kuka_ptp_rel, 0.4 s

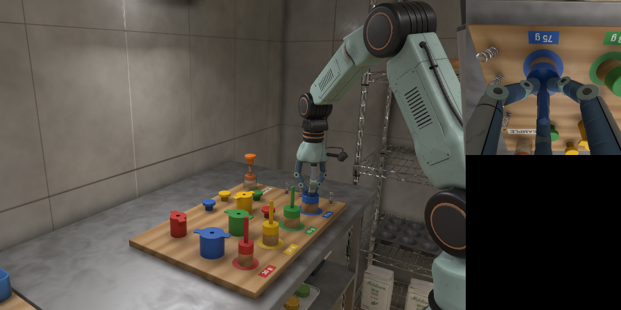R joints 29 15 104 7 52 -99, 395 -221 90, -1 0 -100, 41 91 0, 10, tips 0 -14 146, 12 7 146, -10 5 146. Torso joints 160. Base. Camera -92 721 477, 62 -74 -26, -76 -64 0

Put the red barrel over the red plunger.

GRIP(59.1)
SET_thumb({thumb_x 0.0, thumb_y -20.7, thumb_z 0.1})
SET_index({index_x 18.4, index_y 10.9, index_z -0.1})
SET_middle({middle_x -20.6, middle_y 12.0, middle_z -0.1})
